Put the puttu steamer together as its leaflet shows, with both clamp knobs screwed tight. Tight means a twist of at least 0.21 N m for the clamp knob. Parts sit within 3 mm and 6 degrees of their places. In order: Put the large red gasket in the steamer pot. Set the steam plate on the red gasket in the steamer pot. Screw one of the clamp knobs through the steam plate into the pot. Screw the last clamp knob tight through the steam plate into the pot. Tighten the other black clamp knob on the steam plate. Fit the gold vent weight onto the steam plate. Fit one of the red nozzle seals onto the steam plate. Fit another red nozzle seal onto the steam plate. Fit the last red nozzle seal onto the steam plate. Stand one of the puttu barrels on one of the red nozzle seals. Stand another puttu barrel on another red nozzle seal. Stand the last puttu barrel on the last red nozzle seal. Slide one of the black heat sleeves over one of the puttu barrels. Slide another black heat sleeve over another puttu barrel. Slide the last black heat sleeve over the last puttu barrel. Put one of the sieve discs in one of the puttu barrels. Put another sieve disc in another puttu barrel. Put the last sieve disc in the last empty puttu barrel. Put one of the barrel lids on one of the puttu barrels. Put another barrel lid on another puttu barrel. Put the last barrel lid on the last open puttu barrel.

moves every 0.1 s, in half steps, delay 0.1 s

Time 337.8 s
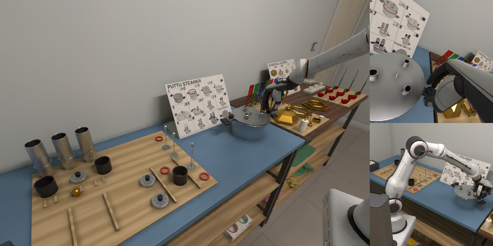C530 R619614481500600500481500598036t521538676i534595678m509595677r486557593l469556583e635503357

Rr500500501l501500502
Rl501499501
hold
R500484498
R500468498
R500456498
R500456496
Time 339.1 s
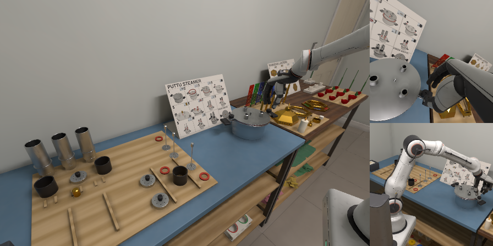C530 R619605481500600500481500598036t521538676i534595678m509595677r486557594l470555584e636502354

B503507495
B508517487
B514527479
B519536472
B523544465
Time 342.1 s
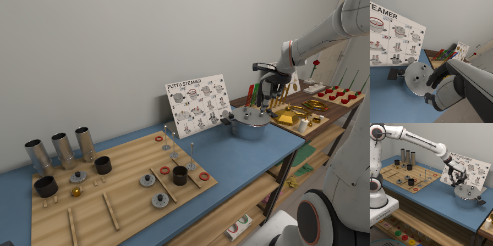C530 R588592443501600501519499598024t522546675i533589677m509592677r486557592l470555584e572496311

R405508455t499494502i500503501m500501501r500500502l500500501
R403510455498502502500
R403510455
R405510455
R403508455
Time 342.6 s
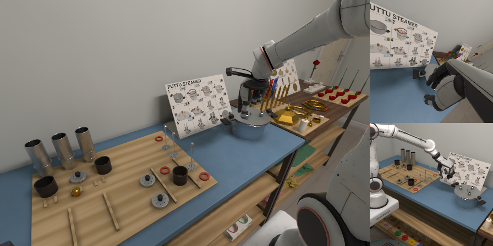C530 R562594431500600501520499598029t521541677i533591678m509592678r486557594l470556584e570494300

R405508455
R405508455
R405510455498500502500
R405510457
R405508457498500502500
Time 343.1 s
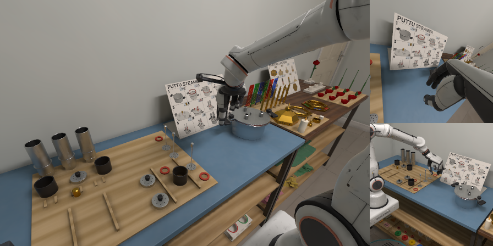C530 R536596418500600501521499598030t521541677i533591678m509592678r486557594l470556584e570494295

R405510455
R405510455498500502500
R407510457
R405508457498500502500
R403508457
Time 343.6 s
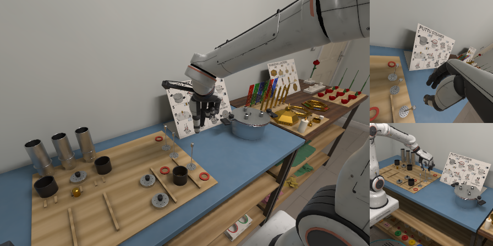C530 R510599407500600502522498598030t521541677i533591678m509592678r486557594l470556584e568494298

R407510457
R407510457
R407508457498500502500
R405508455
R405508455
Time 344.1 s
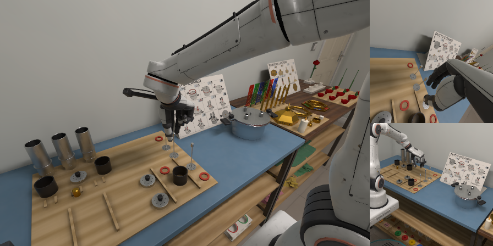C530 R484601395500600502522498597030t521541677i533591678m509592678r486557594l470556584e559496304

R407508457498500502500
R407508459
R405508457498500502500
R407506457
R407506457498500502500
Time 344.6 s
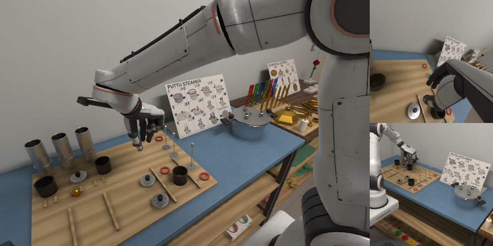C530 R458603383500600502523498597030t521541677i533591678m509592678r486557594l470556584e542500308

R407506457
R407508457
R409508459500500502500
R409510457
R409514457498500502500
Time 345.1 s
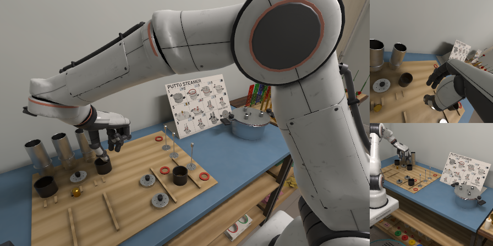C530 R432605371501600502524498597030t521541677i533591678m509592678r486557594l470556584e523509309

R409520459
R416530461500500502500
R424540465
R444550473
R464554482
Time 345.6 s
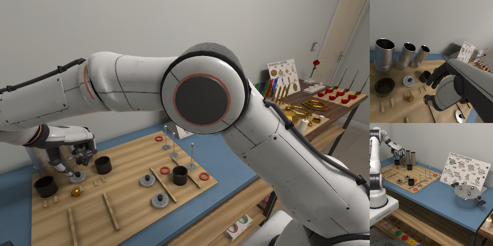C530 R407613360501600502525498597030t521541677i533591678m509592678r486557594l470556584e503525307

R482550492
R494540498
R502522500
R504506500
hold
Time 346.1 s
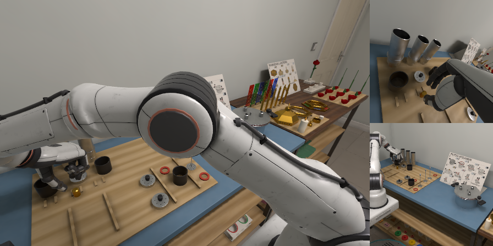C530 R402625357500600502524498597030t521541677i533591678m509592678r486557594l470556584e497533307

hold
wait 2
R504496502
R506496504
hold
hold
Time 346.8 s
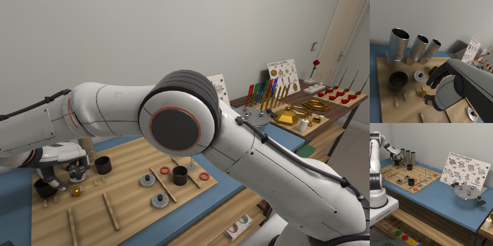C530 R402625358500600502524498597030t521541677i533591678m509592678r486557594l470556584e498532307

hold
R504518500498502500500
R506538500
R504546500
R504540498
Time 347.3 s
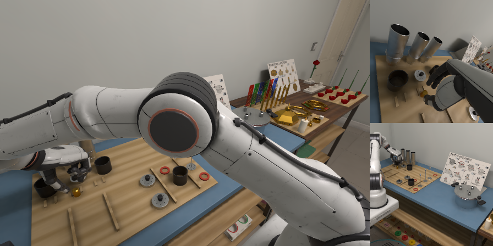C530 R403630358500600501525499597030t521541677i533591678m509592678r486557594l470556584e497534308

R504532498
R504522500
R502510500
hold
hold
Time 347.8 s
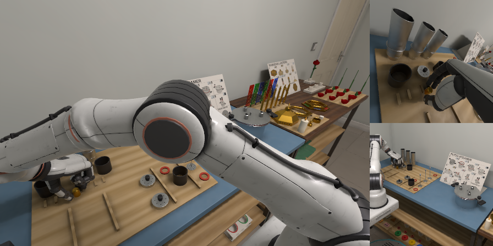C530 R403638358500600501525499597030t521541677i533591678m509592678r486557594l470556584e495537308

Rt500505500i500497500m500498500
Rt500507500i500495500m500496500
Ri500495500m500496500
Rt500506500i500495500m500496500
Rt500505500i500495500m500496500
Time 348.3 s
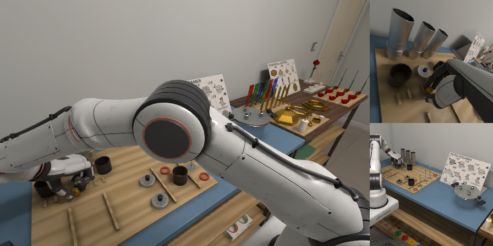C530 R403638358500600501525499597019t521547677i533587678m509588678r486557594l470556584e495537308

Rt500500499i500495500m500496500
Ri500500499m500496500
Rt501504499i500498499m501500500
Rt501510498i500498499m500500499r500500498l500500499
Rt501513497i499495499m500499498r500500496l501500496
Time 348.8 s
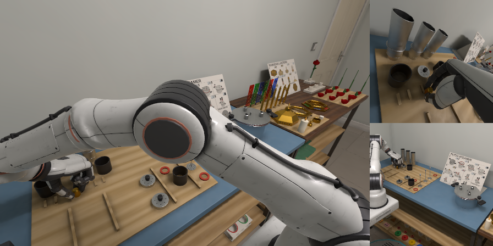C530 R403638358500600501525499597015t521548677i534584678m509585678r486557594l470556584e495536308

R502494500t501509498m499497499r500500496l501501496
R502482500r500500496l501501496
R504464500m500496499r500500496l501501496
R504452500r500500496
R502450498t501508498r500501496l500501497
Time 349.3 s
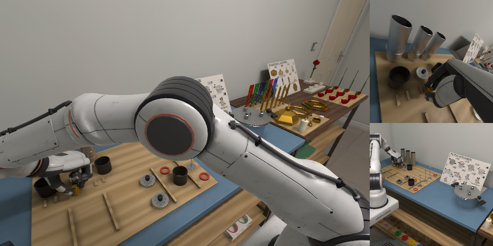C530 R403633358500600501525499597013t521550677i534584678m509586678r486557587l470557578e496535308

R502468498t502509497i499494498m500496498r500501496l500501497
Rt502510497r500501496l500501497
R504500500r499501496l500501497
hold
R504492500
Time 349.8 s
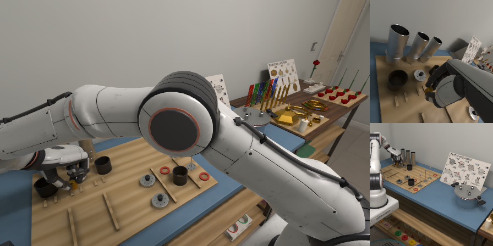C530 R403628357500600501525499597013t521551676i534583678m509585677r486558581l469558574e497533307

R512470504i499494498r500502499l500501499
R524446508
R546434517
R566440525500502500500r499502499
R582454533
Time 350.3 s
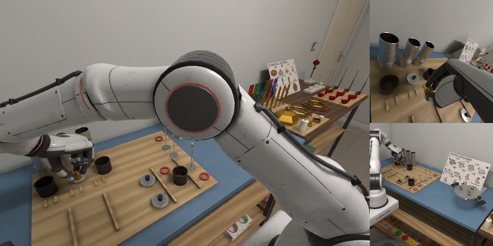C530 R409617360500600501525499597013t521551676i534583678m509585677r486560580l469560573e503526308

R592466537
R596476537500502498500
R596480537
R596484537502504498500
R596488539
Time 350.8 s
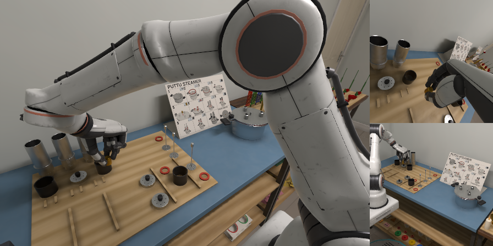C530 R434610370499600501526499596013t521551676i534583678m509585677r485561580l469560572e522509309

R597488541
R597488541500504498500
R595488543
R595490543502504498500
R595488545
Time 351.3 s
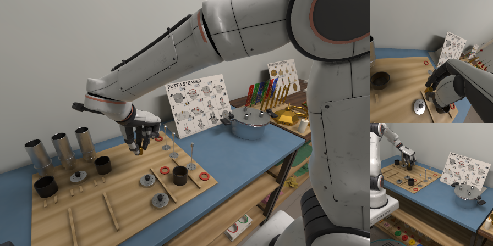C530 R460607382499600501529499596013t521551676i534583678m509585677r485561580l469560572e540501309

R595488545502504498500
R595488547
R591490547502502498500
R591490549502504498500
R591488551502504498500
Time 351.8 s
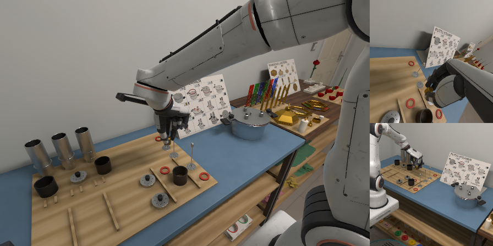C530 R485605395500600501531499595013t521551676i534583678m509585677r485561580l469560572e555496306

R589488551502504498500
R589488551
R589488553504504498500
R589488555
R587488555502504498500
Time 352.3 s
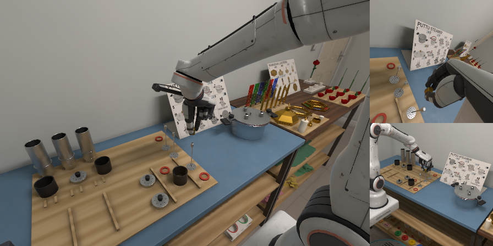C530 R509602409500600502534498594013t521551676i534583678m509585677r485561580l469560572e563495303

R585488555
R585488557504504498500t502509498i498493498m500496498
R585488559
R583488559
R583488559502504498500
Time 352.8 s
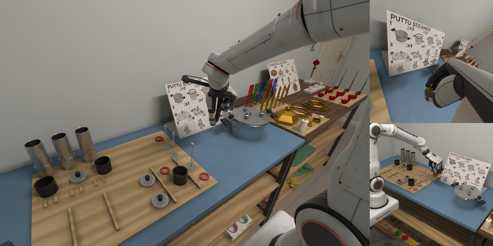C530 R533600425500600502536498593013t521550677i534583678m509585677r485561580l469560572e566495304

R583488561
R581488563504504498500
R581488563
R583488563
R581488565502502500500
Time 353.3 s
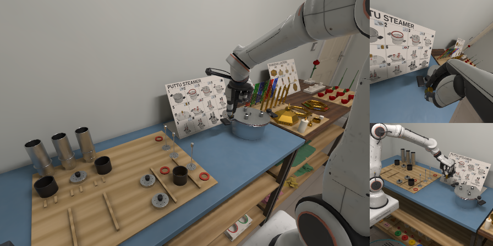C530 R555597442500600502538498592013t521550677i534583678m509585677r485561580l469560572e566496312

R579488565504504498500
R581488567504504498500
R579488565
R577492565
R573500561
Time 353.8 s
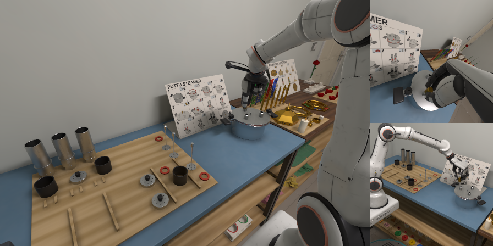C530 R577595460500600503540498592013t521550677i534583678m509585677r485561580l469560572e569499325

R561512553504502498500
R547526541
R526536524
R510538508
R498522500
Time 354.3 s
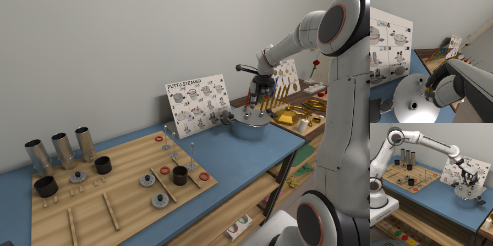C530 R590602471501600503541497591013t521550677i534583678m509585677r485561580l469560572e573505338

hold
hold
hold
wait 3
R498498496
hold
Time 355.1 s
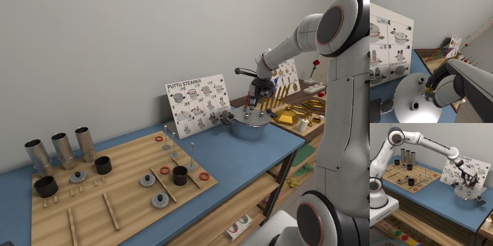C530 R590604471501600504541496591013t521550677i534583678m509585677r485561580l469560572e573506339

R498498496
hold
hold
R502504500500502504500
R506512502498502508500
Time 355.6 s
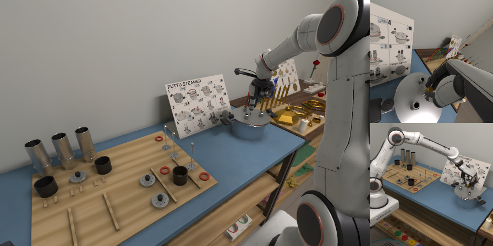C530 R589604471501600504541496591013t521550677i534583678m509585677r485561580l469560572e573505339

R506516500
R502512498m499497500
R498512496
R500514496
R500518498
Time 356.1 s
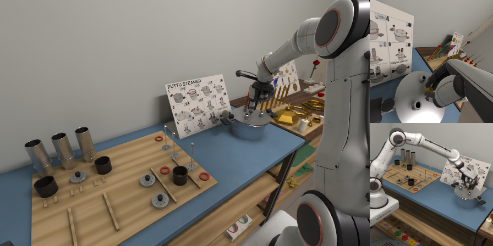C530 R590608471498600503541498591013t521550677i533583678m508585678r485561580l469560572e574507341

R500520498
hold
R500500498
hold
hold
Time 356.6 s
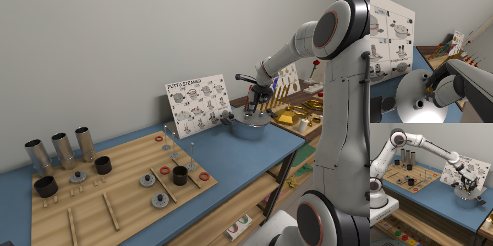C530 R590612471498600503542498591013t521550677i533583678m508585678r485561580l469560572e574507342

Rt501505499i500497499m500499499
Rt500501500i500500501m500499500
Rt500499500i500501500m500501500
Rt500499500i500502500m500502500
Rt500498500i500502499m500503500
Rt500497500i500503500m500503500
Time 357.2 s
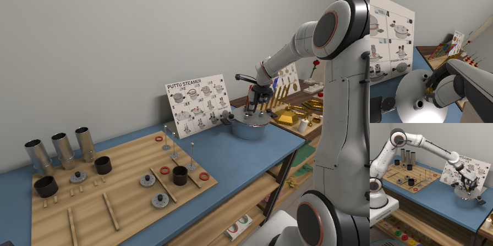C530 R590612472498600503542498591016t521548677i534585678m508586678r485561580l469560572e574507342

Rt501494499i500505500m500504500r500497504l501497503
Rt501495499m500502500r501496505l500498504
Rt501497500m501501500r500498509l501497508
Rr500499506l500500505
R500488496l501500503
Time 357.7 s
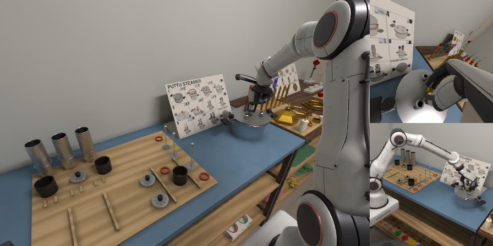C530 R590612472498600503542498591027t521542677i534590678m509590678r486558587l469556579e574507342

R500472496t500501500r500500503l501500502
R500456498r500500503l501500502
R500454498r500500503l500500502
R498464498r500500503l500500502
hold
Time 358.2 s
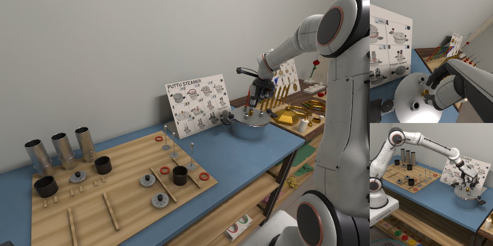C530 R590603471498600503542498591026t521543677i534590678m509590678r486557592l469557582e574506340

hold
Rl501499501
hold
Rt500498500i500503501m500499499
Rt499486502i498518503m499489492
Rt499466503i497535503m498474467
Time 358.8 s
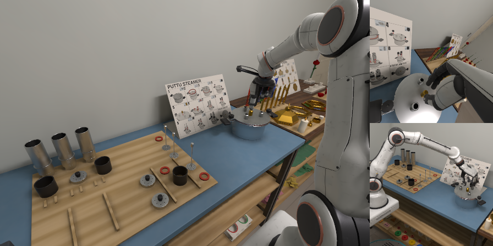C530 R590603471498600503542498591028t521542677i534592679m509589677r486557594l470556584e574506339

Rt501456501i494547499m499475446
Rt501458496i490539495m501487444
Rt501473495i492524495m502496466
R500496498i494509497
Rm500499493
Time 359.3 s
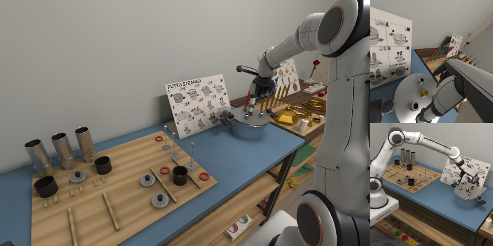C530 R590603471498600503542498591096t522487676i523648677m509562611r486557594l470556584e574506339

Ri499500500
hold
hold
hold
R496494468500506500500t500510501i500495501
R489492438500512500500t500516502i500489502
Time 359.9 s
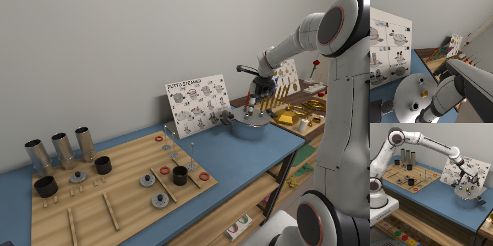C530 R590602472498600503542498591099t522485675i522648676m509561606r486557594l470556584e574506339

R483492414500516500500t500515501i500490501
R481500404498520500500t500512500i500489500
R477502396498524500500t500510500i500488500
R475504394498528498500t499512500i499487500
R473504394496532498500t500512500i500487500
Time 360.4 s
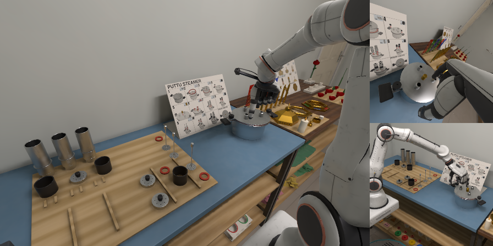C530 R586602450498600504556498583070t522505677i522631678m509561606r486557594l470556584e570498321

R471504396494534500500t500510500i500488500
R469504396494534500500t500508498i500488495
R467504398494536500500t500508493i500488488
R463504402494536500500t500509485i501488481
R459506406494536500500t501508484i501496491
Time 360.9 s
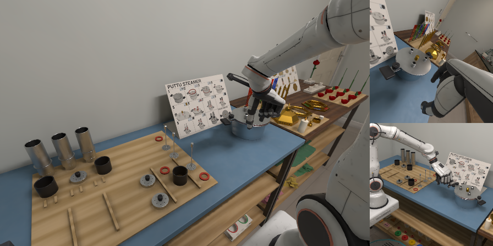C530 R578603422500600505579497561042t522522675i521609672m509561606r486557594l470556584e569495302

R455506411494536500500t500502492i501496491
R451506417494536502500t501504491i500499498
R441506423494536502500t501502495i501498495
R431506429494536502500t502502496
R419506443494536502500t501500499
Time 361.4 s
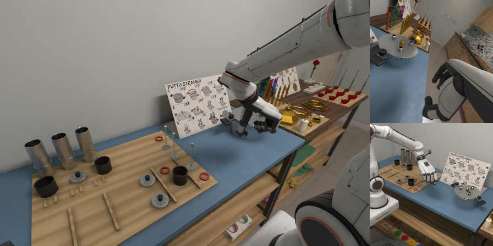C530 R565604398501600504595498530029t523531656i523602658m509561606r486557594l470556584e570494295

R409508455494536504500t501500499
R404512467494534504500t499501499
R402518473494534504500
R402530475494534504500
R406542475494532504500
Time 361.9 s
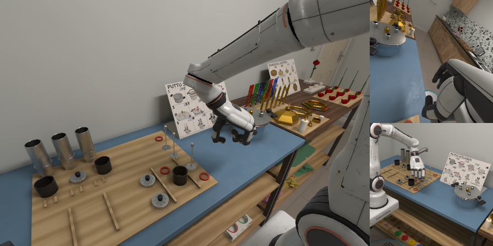C530 R541606386502600503600498497028t523532655i523602656m509561606r486557594l470556584e562495307

R420560479496528504500
R436572483498524504500
R458574489498520504500
R476572492498514504500
R492560496500508506500
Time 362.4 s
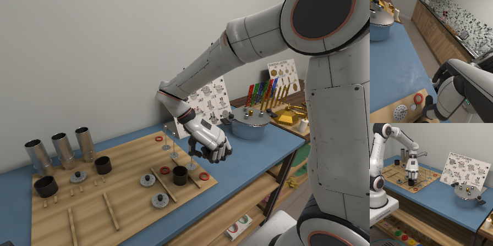C530 R521623381502600500596498471028t523532655i523602656m509561606r486557594l470556584e545502322

R498546498500506506500
R502526498
hold
hold
hold
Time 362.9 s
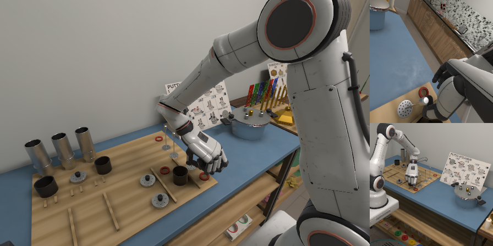C530 R520633381500600500594500467028t523532655i523602656m509561606r486557594l470556584e541505327

hold
hold
R502500502
hold
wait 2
R504518500500498498500
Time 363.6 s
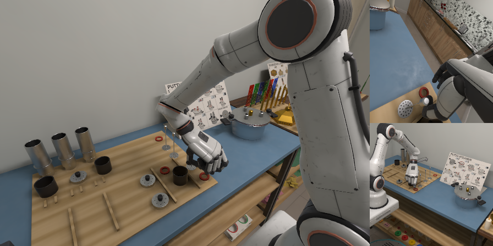C530 R520633381500600500594500467028t523532655i523602656m509561606r486557594l470556584e542505327

R504538500
R502546498
R502540498
R502530498
R502522500
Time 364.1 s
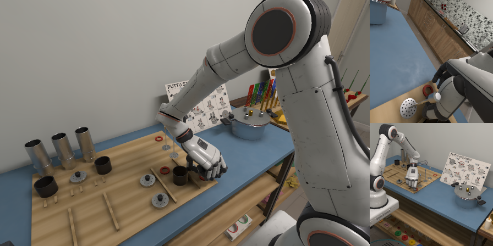C530 R520642381501600500595499468028t523532655i523602656m509561606r486557594l470556584e538508331

R502510500
hold
Rt500499500
Rt501505500i500497500
Rt501507500i501495500
